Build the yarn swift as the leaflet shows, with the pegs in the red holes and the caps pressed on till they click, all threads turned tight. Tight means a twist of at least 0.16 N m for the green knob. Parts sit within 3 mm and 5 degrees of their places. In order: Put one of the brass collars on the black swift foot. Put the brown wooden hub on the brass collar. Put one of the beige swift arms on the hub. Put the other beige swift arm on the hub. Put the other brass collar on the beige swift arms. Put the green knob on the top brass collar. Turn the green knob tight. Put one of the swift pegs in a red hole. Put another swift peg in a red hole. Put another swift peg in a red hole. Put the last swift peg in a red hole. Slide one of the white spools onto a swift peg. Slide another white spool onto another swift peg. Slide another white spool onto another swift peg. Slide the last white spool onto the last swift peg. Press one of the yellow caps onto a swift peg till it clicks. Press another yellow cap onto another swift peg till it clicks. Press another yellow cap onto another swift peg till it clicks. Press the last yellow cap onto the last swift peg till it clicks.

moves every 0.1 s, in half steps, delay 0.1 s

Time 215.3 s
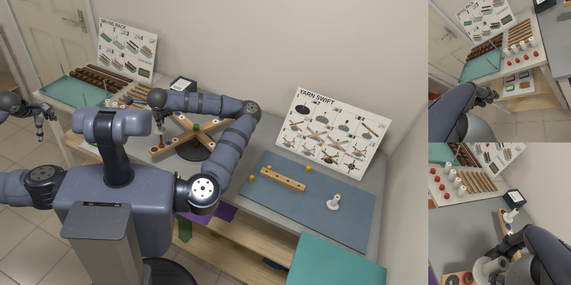C544 R459692472499600500496500600013t514533624i523562625m506560625r490543556l478542551e541655449 L356691455500600500500500400096t515512623i521394624m504394625r487393622l472396602e311673371

R502508502
R502510502
R502510500t502516495
R500508500
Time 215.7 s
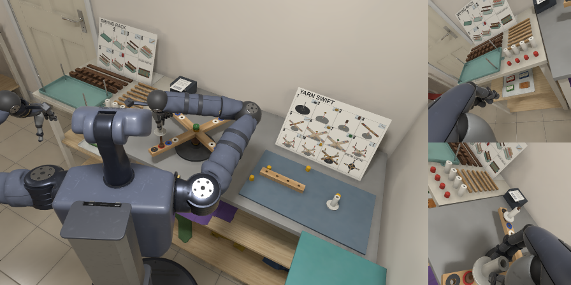C544 R460694473500600500496500600013t514533624i523562625m506560625r490543556l478542551e542656449 L356691455500600500500500400096t515512623i521394624m504394625r487393622l472396602e311673371

R500508500
R500510498
R500510498
R500510500
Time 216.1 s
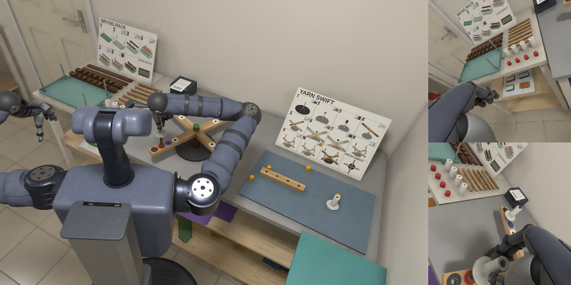C544 R460696472500600500496500600013t515533624i524562625m506560625r490543556l478542551e542657450 L356691455500600500500500400096t515512623i521394624m504394625r487393622l472396602e311673371

R500508500
hold
hold
hold
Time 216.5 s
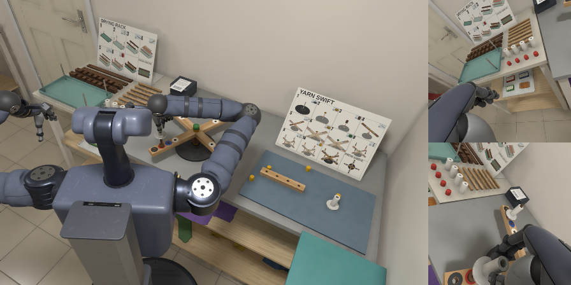C544 R460698472500600500496500600013t515533624i524562625m506560625r490543556l478542551e542658450 L356691455500600500500500400096t515512623i521394624m504394625r487393622l472396602e311673371

R502508500
R502518500
R500530500e504510502
R500540500e502512502
R500544500
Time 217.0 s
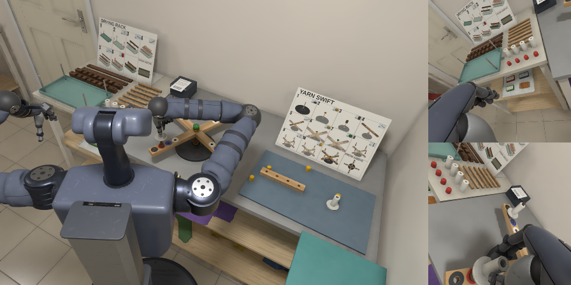C544 R460701473499600500496500600013t515533624i524562625m506560625r490543556l478542551e542660450 L356691455500600500500500400096t515512623i521394624m504394625r487393622l472396602e311673371

R500540500
R500530500
R500520500t502512497i499493498m500495498
R500510500t501504499i500498499m500498499
